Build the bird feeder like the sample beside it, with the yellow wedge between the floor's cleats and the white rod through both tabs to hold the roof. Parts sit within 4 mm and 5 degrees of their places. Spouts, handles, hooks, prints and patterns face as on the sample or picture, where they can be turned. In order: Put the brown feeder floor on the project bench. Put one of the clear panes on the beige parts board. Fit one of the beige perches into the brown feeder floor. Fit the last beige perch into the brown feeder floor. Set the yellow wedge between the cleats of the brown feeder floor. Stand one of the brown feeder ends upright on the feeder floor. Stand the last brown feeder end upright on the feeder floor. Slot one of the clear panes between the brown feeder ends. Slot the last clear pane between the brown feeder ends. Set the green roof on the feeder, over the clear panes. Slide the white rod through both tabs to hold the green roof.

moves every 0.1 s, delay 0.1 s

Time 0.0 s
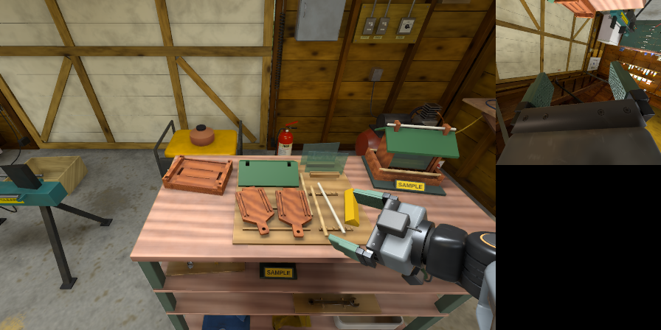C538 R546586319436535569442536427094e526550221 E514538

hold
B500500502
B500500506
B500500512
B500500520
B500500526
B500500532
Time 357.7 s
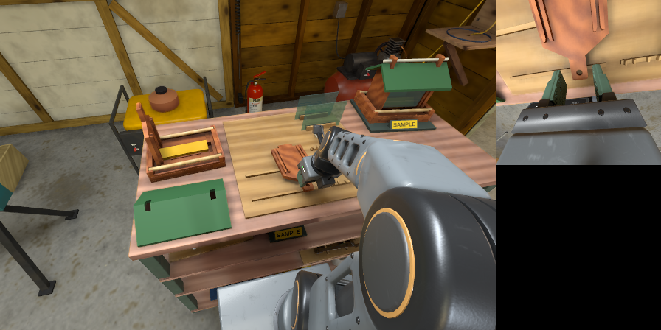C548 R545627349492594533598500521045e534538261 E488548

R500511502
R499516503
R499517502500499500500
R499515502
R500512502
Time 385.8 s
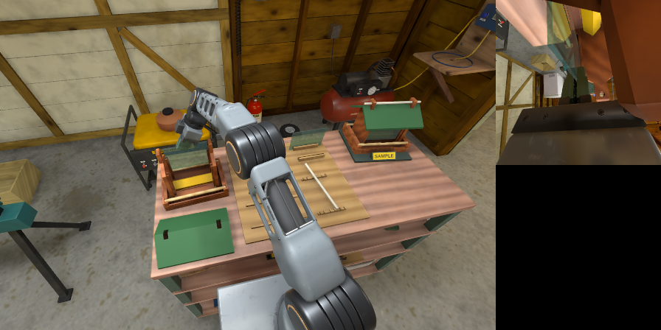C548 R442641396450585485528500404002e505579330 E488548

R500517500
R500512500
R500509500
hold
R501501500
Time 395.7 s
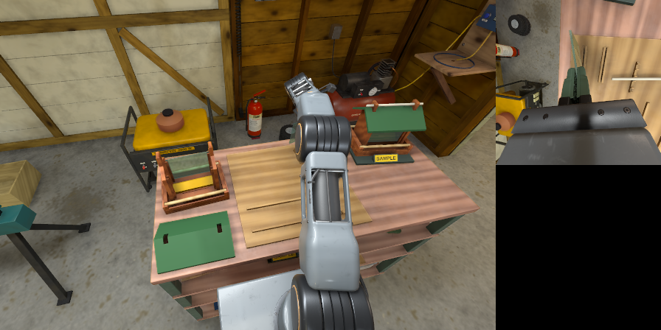C548 R565635433546584530547505412002e539579337 E488548

R478475491500480499500
R478476490500480499500
R477476489499480499500
R476476489499480499500
R475477490499480500500
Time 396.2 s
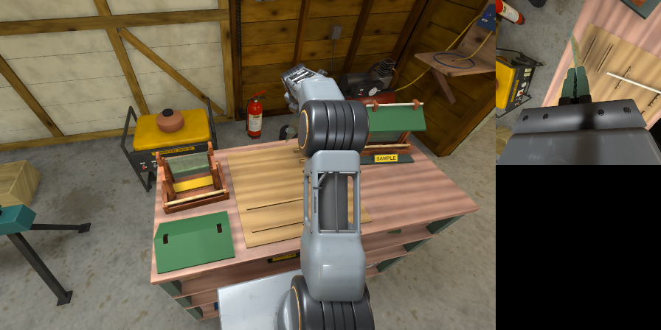C548 R553622428534583544576503435002e536563326 E488548

R474478489499480500500
R473479488499480500500
R473480487500480499500
R473480487500480499500
R473481487499480499500
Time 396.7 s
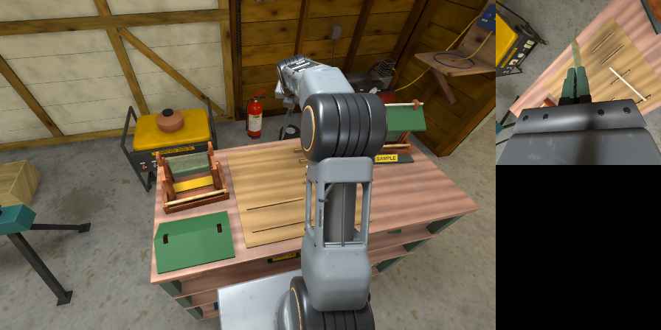C548 R539611422517583552594502467002e534553314 E488548

R471482487499480500500
R470483486499480500500
R471484486499480499500
R470486485499480499500
R469487485500480499500
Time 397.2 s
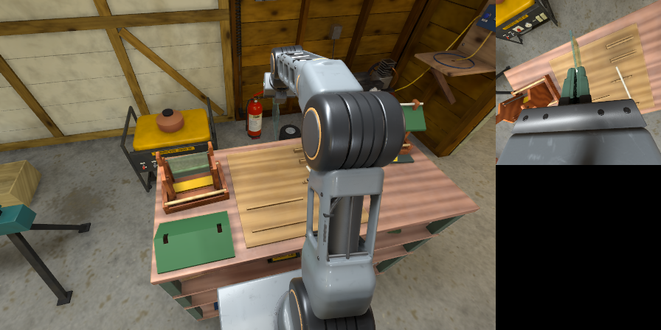C548 R524602415498584554600500503002e532547306 E488548

R469487485500480500500
R469488484499479500500
R470490484499480499500
R469492484499480499500
R468493483499480499500
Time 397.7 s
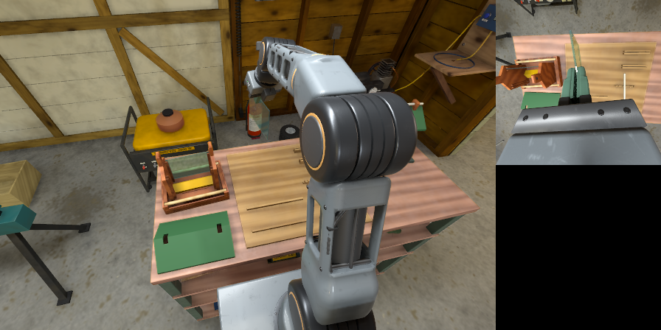C548 R507596406480585549592499539002e531545300 E488548

R468495483499480500500
R469496483500480500500
R469498483500480500500
R469499483499480499500
R468501483499480499500
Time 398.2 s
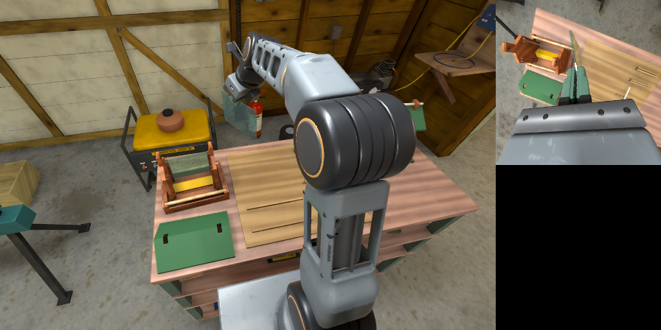C548 R491594397465586538572499569002e529544297 E488548

R469502483499480499500
R470504483499480500500
R470505483500480500500
R471507483500480499500
R471508483499480499500
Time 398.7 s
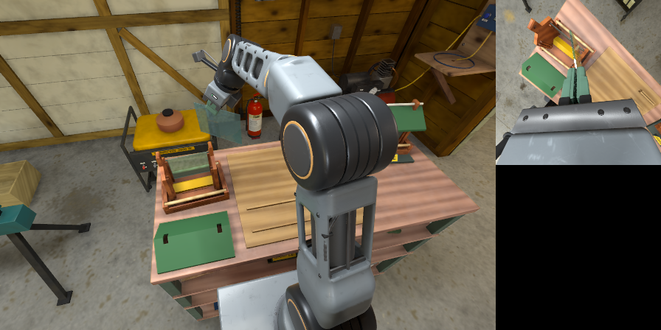C548 R474596388455586522542498591002e525545298 E488548

R472510484499480499500
R473511484499480500500
R474513484499479500500
R476514485500480500500
R477516486500480499500
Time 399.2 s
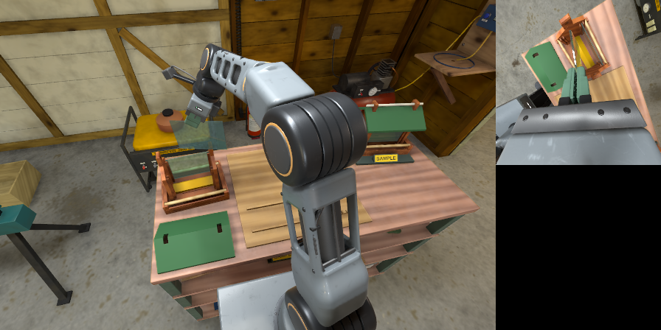C548 R460602380452587503506500600002e520547302 E488548

R477517486499481499500
R478520487499482499500
R480523488500484500500
R487521492500490500500
R494517496
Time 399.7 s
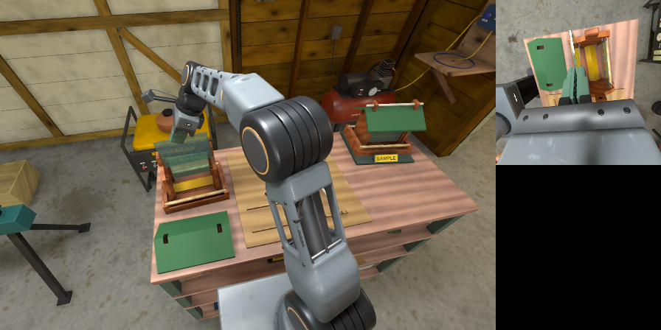C548 R449613373454588487474500596002e513552307 E488548

R499509499500499500500
hold
hold
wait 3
R501501500
R501503501
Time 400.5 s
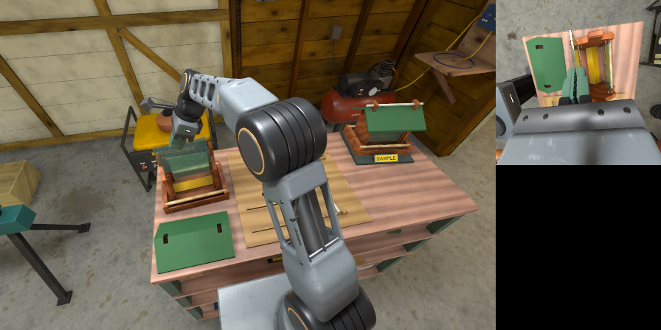C548 R448616372455588486472500596002e512553309 E488548

R501505501
R500505500
R500505499
R499504499
R498504500
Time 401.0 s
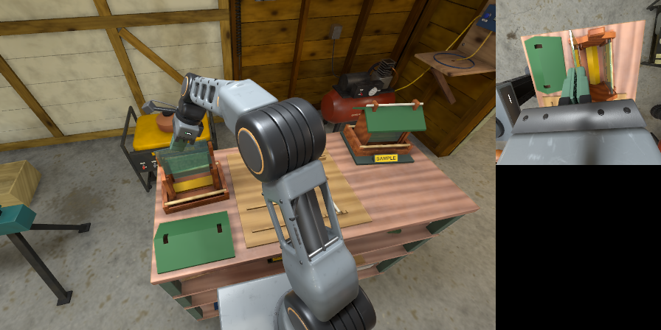C548 R448618372455588486472500596002e512554309 E488548

R499505500
R500505500
R501505500500500501500
R502505501500500502500
R503505501499500503500
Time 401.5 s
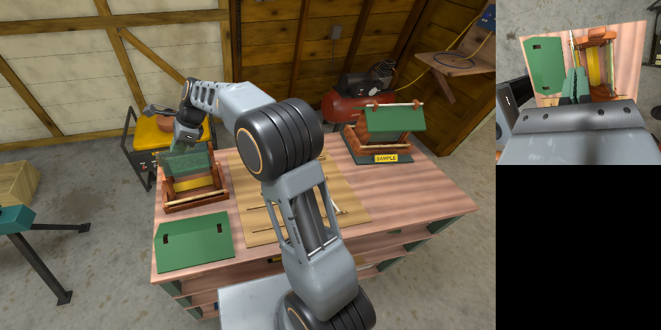C548 R448621372454588486472500596002e511554310 E488548

R503504501499500503500
R503504501499500503500
R503505500
R502505500500500502500
R501504500500500501500
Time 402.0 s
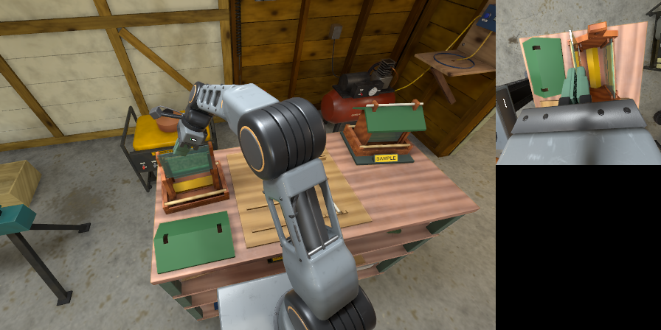C548 R449624373450585485472500596002e512554310 E488548

hold
hold
hold
R500504500
R500510501
R500518500
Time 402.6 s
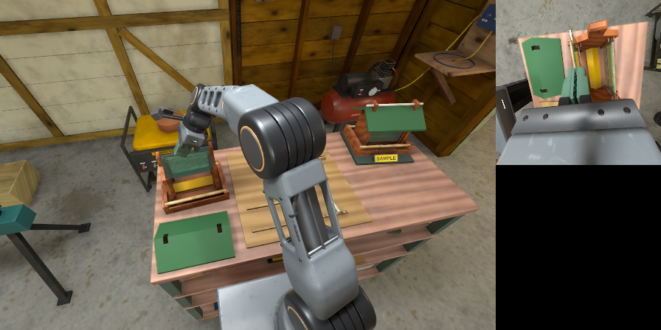C548 R449625373449585485472500596002e512555311 E488548

R501523500
R501526500
R500527500
R500528500
R500527500
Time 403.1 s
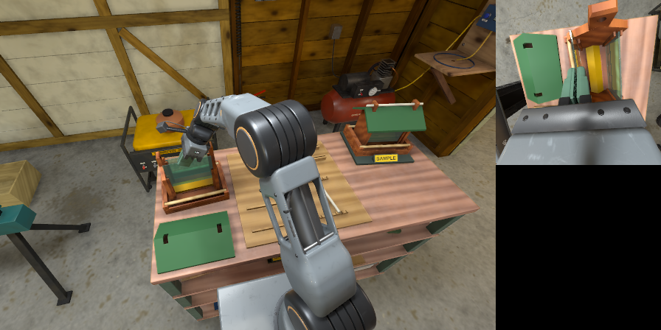C548 R449637373449585485472500596002e511558314 E488548

R500522500
R501517500
R501512500
R500509500
hold
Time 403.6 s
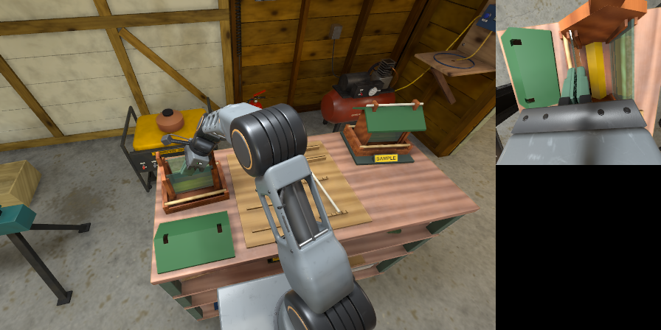C548 R449648373449584485472500596002e509562318 E488548

R500501500
hold
hold
R501500500500500500511
hold
hold
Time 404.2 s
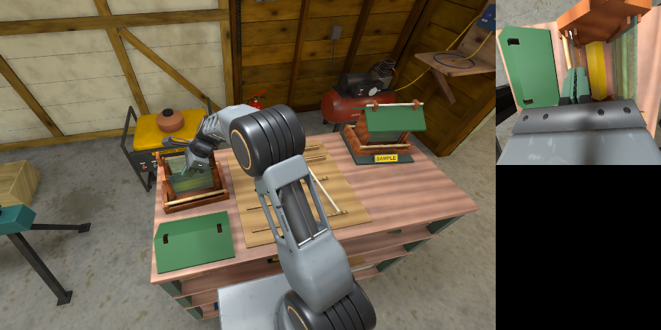C548 R449649373449585485472500596002e509562318 E488548

R500499500
hold
hold
hold
hold
R502494501
